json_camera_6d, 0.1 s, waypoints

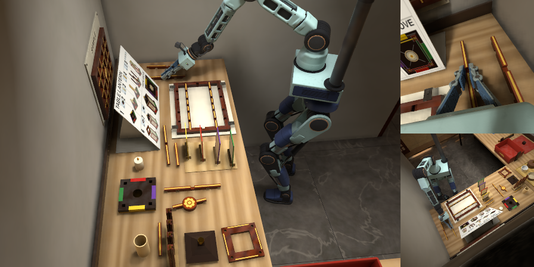R -185 -306 1819, -76 49 43, -9 -73 67, 11. Base. Camera 1173, 0 -67 -74
{"arm": {"position": [-0.185, -0.306, 1.819], "rotation": [-0.645, -0.472, -0.601, -0.093, -0.732, 0.675], "gripper": 0.011}, "base": [0.000, 0.000, 0.000]}

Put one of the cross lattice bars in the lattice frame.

{"arm": {"position": [-0.185, -0.308, 1.817], "rotation": [-0.646, -0.466, -0.604, -0.105, -0.730, 0.675], "gripper": 0.000}, "base": [0.000, 0.000, 0.000]}
